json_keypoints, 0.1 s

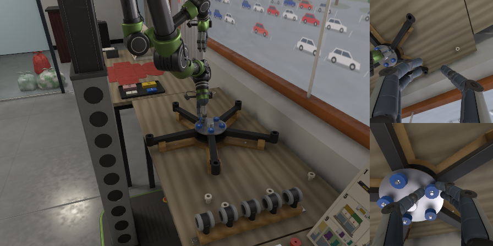R 342 49 95, -1 0 -100, 19 98 0, 24, tips 0 -21 144, 12 15 145, -12 25 146. L 448 299 362, 0 0 -100, 58 81 0, 36, tips 0 27 145, 12 -25 146, -12 -26 146. Base. Camera -85 -1026 740, 26 83 -50, 95 -32 -3
{"right": {"points": [342.4, 49.2, 215.4, 337.5, 27.8, 95.4, 345.8, 71.2, 95.5], "thumb": [0.0, -21.2, 144.1], "index": [11.5, 15.1, 145.3], "middle": [-11.5, 25.0, 146.3]}, "left": {"points": [447.1, 299.7, 482.1, 463.8, 321.9, 362.0, 431.4, 276.7, 362.1], "thumb": [0.0, 27.0, 145.1], "index": [11.5, -25.5, 146.0], "middle": [-11.5, -25.9, 146.4]}, "base": [0.0, 0.0, 0.000]}

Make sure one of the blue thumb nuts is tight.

{"right": {"points": [347.7, 48.8, 215.7, 341.5, 20.2, 95.7, 353.2, 78.0, 95.8], "thumb": [0.0, -27.5, 145.0], "index": [11.5, 31.1, 146.3], "middle": [-11.5, 27.0, 146.3]}, "left": {"points": [449.7, 299.3, 481.2, 466.2, 321.5, 361.1, 433.8, 276.4, 361.2], "thumb": [0.0, 26.9, 145.2], "index": [11.5, -25.8, 146.1], "middle": [-11.5, -25.5, 146.4]}, "base": [0.2, 0.0, 0.000]}
